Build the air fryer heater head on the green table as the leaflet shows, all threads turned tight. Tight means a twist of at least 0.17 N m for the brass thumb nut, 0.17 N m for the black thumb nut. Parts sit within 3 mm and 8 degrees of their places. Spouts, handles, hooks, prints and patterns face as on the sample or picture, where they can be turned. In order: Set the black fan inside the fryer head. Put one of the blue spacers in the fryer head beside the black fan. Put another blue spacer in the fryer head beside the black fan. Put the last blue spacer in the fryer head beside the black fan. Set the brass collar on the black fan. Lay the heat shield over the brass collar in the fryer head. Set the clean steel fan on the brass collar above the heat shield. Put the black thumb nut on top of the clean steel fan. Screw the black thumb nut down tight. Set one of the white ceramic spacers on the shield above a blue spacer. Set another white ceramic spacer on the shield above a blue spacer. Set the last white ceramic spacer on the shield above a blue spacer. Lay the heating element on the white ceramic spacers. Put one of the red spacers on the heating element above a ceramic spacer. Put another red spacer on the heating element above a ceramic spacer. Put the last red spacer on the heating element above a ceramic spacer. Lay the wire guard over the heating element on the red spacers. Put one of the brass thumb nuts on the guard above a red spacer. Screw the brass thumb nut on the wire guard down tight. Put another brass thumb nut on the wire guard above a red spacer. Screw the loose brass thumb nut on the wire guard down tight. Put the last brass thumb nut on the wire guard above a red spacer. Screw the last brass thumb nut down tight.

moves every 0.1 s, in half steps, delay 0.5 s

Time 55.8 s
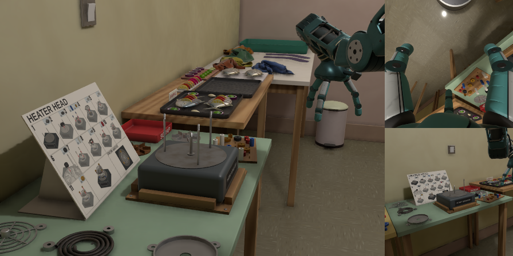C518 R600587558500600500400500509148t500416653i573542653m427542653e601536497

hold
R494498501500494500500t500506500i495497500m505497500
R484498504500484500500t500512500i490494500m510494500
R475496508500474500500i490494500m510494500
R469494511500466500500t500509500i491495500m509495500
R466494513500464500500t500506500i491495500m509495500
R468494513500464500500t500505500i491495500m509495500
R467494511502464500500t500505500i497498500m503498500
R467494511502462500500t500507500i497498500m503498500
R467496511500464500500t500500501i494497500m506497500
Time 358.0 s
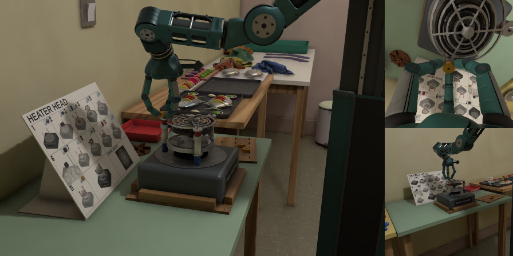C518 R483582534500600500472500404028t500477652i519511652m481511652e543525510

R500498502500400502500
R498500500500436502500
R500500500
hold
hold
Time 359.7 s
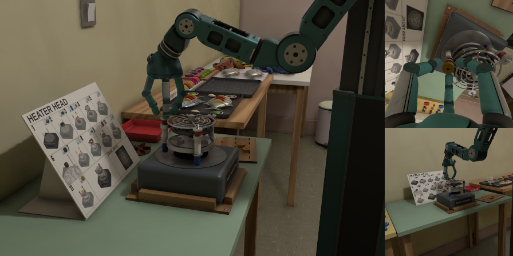C518 R483582534500600500592500461033t500475653i521512653m478513652e562539513

R502500500500548500500t500505498i496497497m505497497
R500500498500584500500t500510497i492495495m509495495
R500500498500604500500t500513496i489493493m513492493
R500500498500606500500
R500500498500606500500
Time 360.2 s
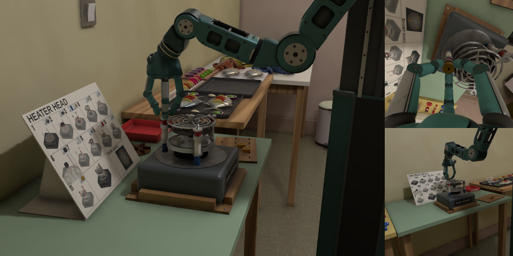C518 R483582534500600500590500456023t500479653i516509653m482510653e562539513

R500498498500606500500
R500498500500608500500t500510495
R500500500500608498500
R500498500500606498500
R500498500500598500500
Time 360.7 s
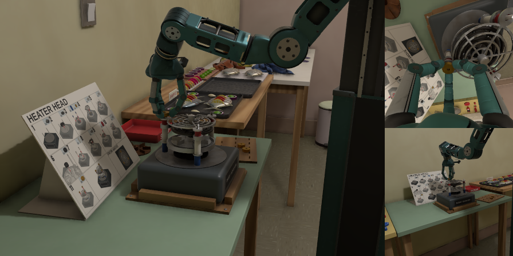C518 R483582534500600500539500408020t500481653i515508652m483510652e555535510

R502498502500562500500
R502498502500524500500
hold
R502498502500500500500
hold
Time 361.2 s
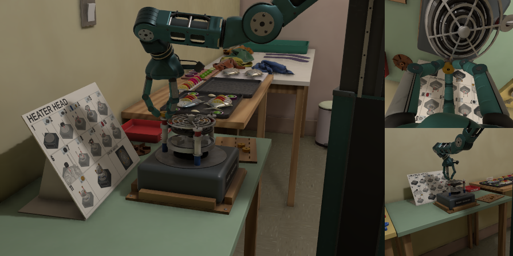C518 R483582533500600500446500416020t500481652i515508652m483510652e539520511

hold
R502498502500496500500t500507497i492495496m509494495
R500498502500492500500t500502499i497498499m503498499
R502500502500484500500t500499500i501500500m499500500
R502500502500470500500t500499500m499501500
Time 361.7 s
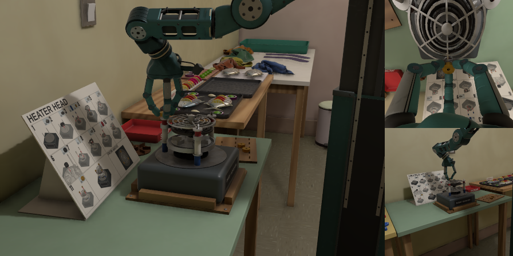C518 R483582533500600500425500434020t500481652i515508652m483510652e535514513

R500500500500440502500t500498500i501501500m498501500
R500500500500412502500t500497500i502501500m498501500
R502500500500398500500t500496500i503502499m497502500
R502500500500396500500t500498500m498501500
R502500500500396500500t500499500i503502500
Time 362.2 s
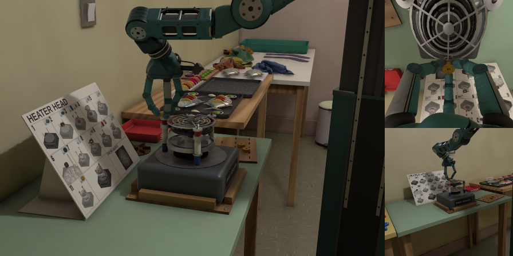C518 R483582533501600500428500430022t500480652i516509653m482510653e535515513

R502500500500396500500
R502500502500396500500t500499500
R500500502500396502500
R500500500500398502500
R500500500500404500500
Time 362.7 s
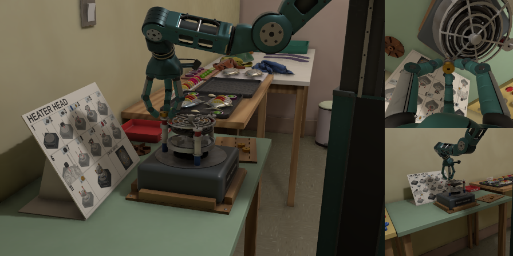C518 R483582533500600499495499400030t500476652i519511652m479512653e548529510

R500500502500438500500
R500500502500476502500
hold
hold
R502500500500504498500t500502500i498499500m503498500
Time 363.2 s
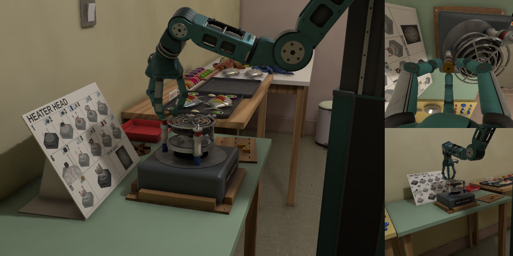C518 R483582533500600500578500437032t500475652i521512652m479512653e560538512

R502502500500506498500t500504500i496498500m505497500
R500502500500506500500t500504500
R500500500500506500500t500504500i496497500m505497500
R500500500500508500500t500504500i496497500m505497500
R500500500500516500500t500499500i496497500m501500499
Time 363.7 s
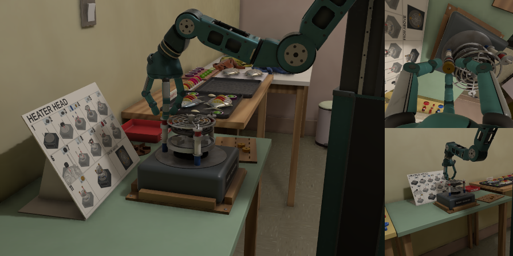C518 R483582534500600500592500461032t500475652i521512652m479512653e563540513

R500500500500554500500t500501499i498499499m504498498
R500500500500594498500t500505497i494496496m508495495
R500500498500614500500t500510496i491495494m513493494
R498500500502618500500t500511496i489494494m514491493
R498498500502618500500
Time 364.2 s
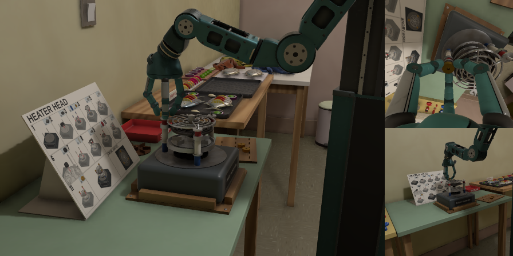C518 R483582534500600500590500456023t500479653i517510653m483510653e562539513

R500498502502618500500
R500498502500618500500m513492493
R500498502500616500500m513492493
R500498502500608500500
R502498502500600498500
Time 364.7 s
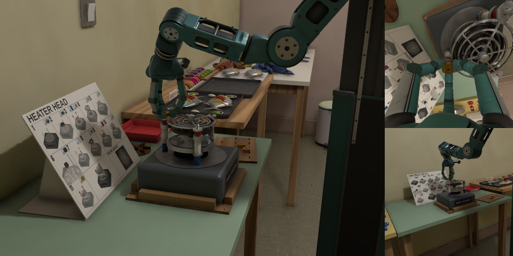C518 R483583533500600499543499410020t500480652i515508652m484509652e554534510

R502498502500576498500
R504498501500538500500
hold
R504498501
R504498501498500500500
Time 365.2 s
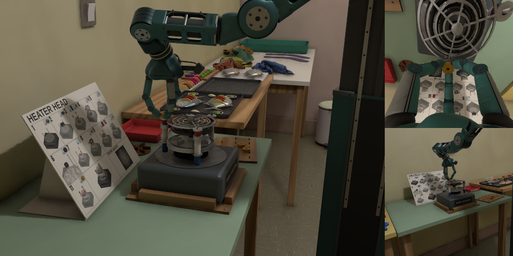C518 R483583533500600500435500424020t500480652i515509652m484509653e537518512

Rm513491493
Rm513491493
R504498501498498500500t500505498i495497498m507495497
R504498501498496500500t500501500i499500500m500500501
R504498501500488500500t500499500i501500500m499500500
